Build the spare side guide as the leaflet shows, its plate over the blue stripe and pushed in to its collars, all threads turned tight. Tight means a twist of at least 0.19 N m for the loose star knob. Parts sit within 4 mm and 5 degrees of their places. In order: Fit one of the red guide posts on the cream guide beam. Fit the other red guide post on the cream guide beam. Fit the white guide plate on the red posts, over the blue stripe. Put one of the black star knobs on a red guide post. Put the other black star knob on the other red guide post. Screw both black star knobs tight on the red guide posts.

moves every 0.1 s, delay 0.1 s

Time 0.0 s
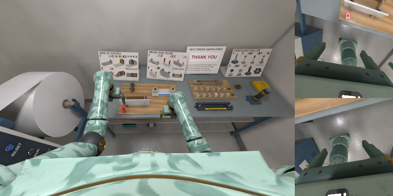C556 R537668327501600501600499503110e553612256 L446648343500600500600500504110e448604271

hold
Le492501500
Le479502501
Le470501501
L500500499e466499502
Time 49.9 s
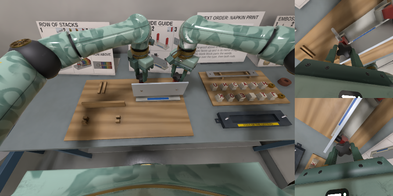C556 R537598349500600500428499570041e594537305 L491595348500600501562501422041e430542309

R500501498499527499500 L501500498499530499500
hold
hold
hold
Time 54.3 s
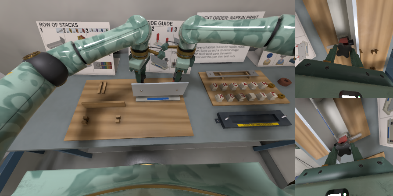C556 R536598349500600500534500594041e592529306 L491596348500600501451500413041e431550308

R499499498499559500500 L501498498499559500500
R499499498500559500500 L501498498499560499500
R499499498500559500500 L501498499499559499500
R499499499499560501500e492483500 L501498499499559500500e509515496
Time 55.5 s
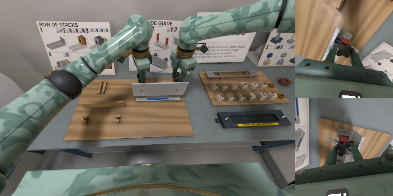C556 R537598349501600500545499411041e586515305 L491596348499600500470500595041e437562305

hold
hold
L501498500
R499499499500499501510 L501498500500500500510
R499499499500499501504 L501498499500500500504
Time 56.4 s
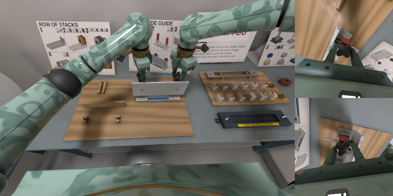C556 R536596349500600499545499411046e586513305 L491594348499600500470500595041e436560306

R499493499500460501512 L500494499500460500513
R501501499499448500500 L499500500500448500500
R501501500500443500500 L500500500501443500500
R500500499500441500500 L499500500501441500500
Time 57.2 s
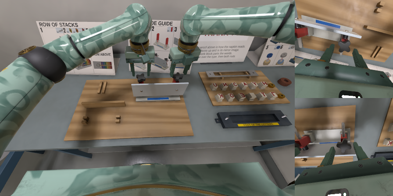C556 R536592349500600500595500532058e592524305 L491590348500600500401500484058e432546309

R500499499500442501500 L499499499500442500500
R500499499501441500500 L499499499500441500500
R500500499501441500500 L499499500501440501500
R500500499500441500500 L500499499500440500500
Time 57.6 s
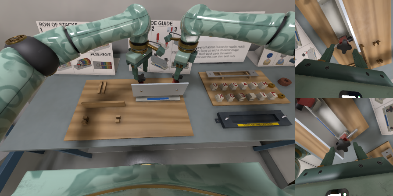C556 R536592349500600500535500594058e593531305 L491590348500600500450500413058e430540309

R500500500500440500500 L500499499500441500500
R499500500500440500500 L499500499500441500500
R499500499501441500500 L500500500501441500500
R500499499501441501500 L500499500501441501500
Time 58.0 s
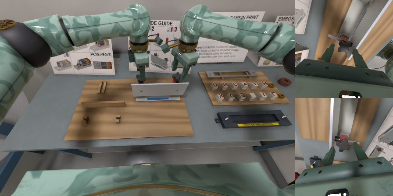C556 R536592349500600500449500586058e593538305 L491590348500600500536500407058e430532309

R501499499500442501500 L500499499500442501500
R500500499500441500500 L499499499500441500500
R499500500500442500500 L499499500501442500500
R499500500501448500500 L499499499501447500500
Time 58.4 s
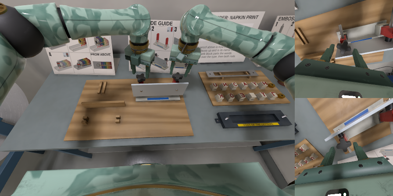C556 R536592349500600500401500514058e593544305 L491590348500600500595500470058e431525308

R500503499501458500500 L500503499501458500500
R500514499500477500500 L500514499500477500500
R500520499500493500500 L500520499
R500514500 L500514500
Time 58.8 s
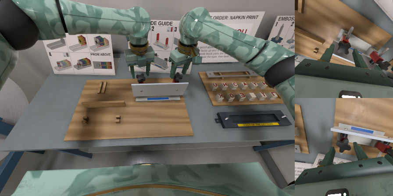C556 R536594349500600500411500455058e592550305 L491592348500600500595500530058e433522308

hold
hold
hold
R500499499500495500500 L500500499
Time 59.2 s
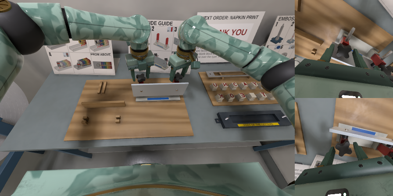C556 R536598349500600500411500454058e592553304 L491596348500600500595500530058e433524309

R501499499500491500477 L500499499500500500477
R501499498500493500500
L501499499
hold
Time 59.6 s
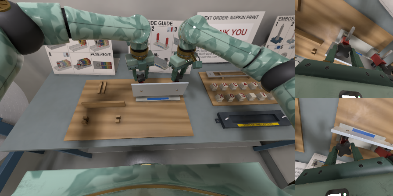C556 R537598349500600500415500447042e592553304 L491596348500600500595500530042e433524308

R500499499500504500500 L500499499500503500500
R500499499500522500491 L500499499500521500491
R500499499500542500500 L500500499500541500500
R500500499499553500500 L500500499499552499500
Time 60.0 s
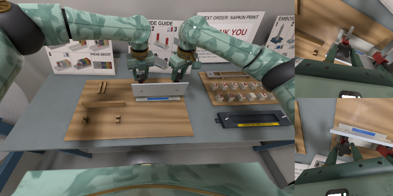C556 R537598349500600500409500459041e593552304 L491596348500600500599500517041e433525308

R500500500499557500500 L501500499499556499500
R500500499499559499500 L501500499499558499500
R500500499500559499500 L501500498498558499500e499512501
R501500499500559499500 L502499498498558499500
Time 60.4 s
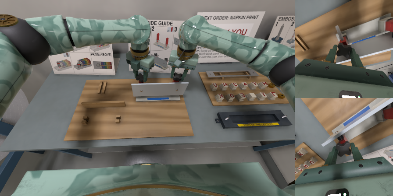C556 R536598349500600500409499541041e594546305 L491596348500600501579501439041e431532309

R501500499499560499500 L502499498498559499500
R501500499499559499500 L502499498498558499500
R501500498499559499500 L502499497498559499500
R501500498499558499500 L502499497498558499500
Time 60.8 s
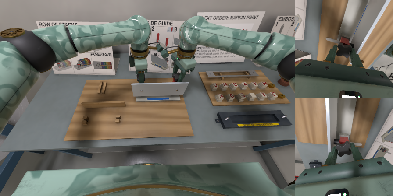C556 R537598349499600501475499597041e594541305 L491596348500600501504501400041e430538309

R500500498499559499500 L502499497498558500500
R500500498498559499500 L502499497498557500500
R500500498498559500500 L501499497498558500500
R500500498499560500500 L501499497498559500500
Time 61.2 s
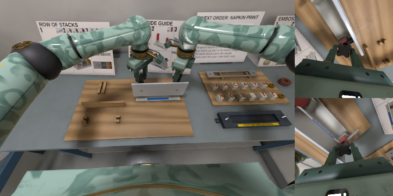C556 R537598349500600501559499581041e594535305 L491596348500600501426501432041e430544309

R500500498499559500500 L501499498498558500500
R500500498499558500500 L501499498498558500500
R500500498499559500500 L501499498498558500500
R500500498499560500500 L501499498499558500500
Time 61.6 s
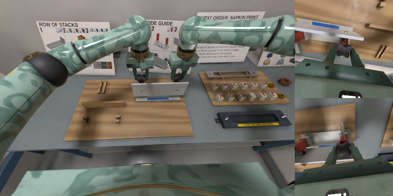C556 R537598349500600501600500505041e593529305 L491597348500600501401500514041e432551308

R500500498499559500500e494483500 L501499498499558500500
R500500499499556500500 L501499498499556500500
R500500499499550500500 L501499499499549500500
R500500499499531500500 L501499499499530500500
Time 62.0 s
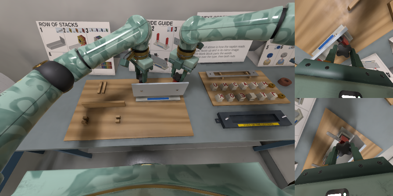C556 R537598349500600500568500427041e590522305 L491596348500600500446500584041e433556307

hold
R500500499500501500500 L501499499500502499500
hold
hold
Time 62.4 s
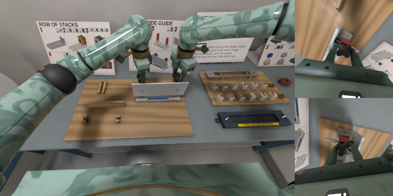C556 R537598349500600500545500411041e589520305 L491596348500600500470500595041e434558306

R500500499500500501510 L501499499500499500510
R500500499500500501504 L501499499500500500504
hold
L500500499
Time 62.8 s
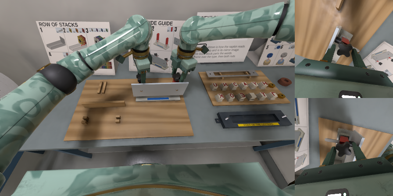C556 R537598349500600500545500411045e589520305 L491596348499600500470500595047e434557307

R500497499 L500498499
R500487499 L500488499
R500478499500497500500 L500478499500496500500
R500483499500481500500 L500481499500480500500
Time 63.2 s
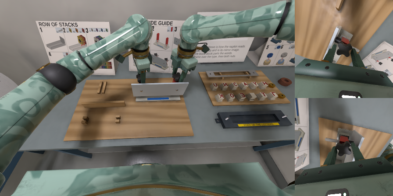C556 R537596349500600500545500411045e590519305 L491595348500600500470500596047e434556306

R500494499500463500513 L500492499500463500512
R500500500500450500500 L500498500500450500500
R500500500500444500500 L499499500501444500500
R500499499500442500500 L499500499501442500500
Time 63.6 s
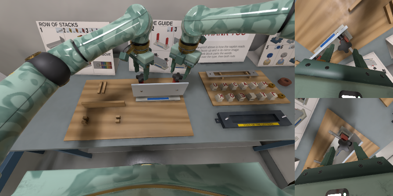C556 R537592349500600500582500443058e591521305 L491590348500600500428500570058e433549308

R500499499500442500500 L500499499500442500500
R500500499500441500500 L500499500500441500500
R500500500501441500500 L500500500501441500500
R500500499501442500500 L499500499501441500500
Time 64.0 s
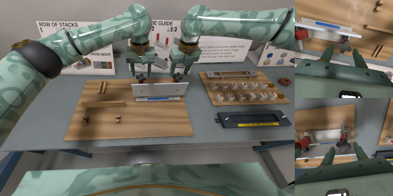C556 R537592349500600500596500528058e593528305 L491590348500600500401500488058e431542309

R500500499500441500500 L499499499500441500500
R500499499500441500500 L500499499500441500500
R500499500500441500500 L500499500500441501500
R500500500500441500500 L500499499500442501500
